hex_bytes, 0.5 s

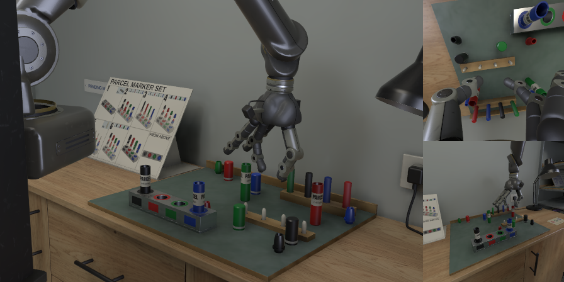R 144 326 1134, -4 100 4, -60 -6 80, 44, tips 0 -34 176, 30 124 158, 0 33 178, -30 124 158. Base. Camera 480, 0 23 97, 100 -2 0

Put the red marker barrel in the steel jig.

3E2583852800800800B5B800800800800800800800800800800800800800800800
